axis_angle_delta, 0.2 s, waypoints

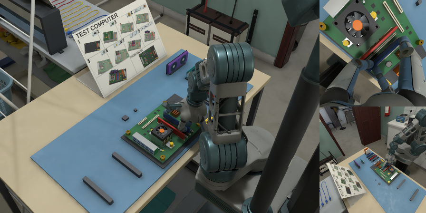R 328 3 68, 17 -2 -99, 5 -100 3, 1, tips 0 -9 157, 99 0 155, 0 11 157, -99 0 155. Base. Camera -167 724 1070, 46 -52 -72, -75 -66 1

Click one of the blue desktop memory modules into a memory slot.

position: 0.0 0.0 0.0; rotation: 0.37 0.92 0.11 0.3; gripper: 0.7; thumb: 0.0 -0.4 0.0; index: 0.0 0.0 0.0; middle: 0.0 0.4 0.0; ring: 0.0 0.0 0.0
base: 0.0 0.0 0.0
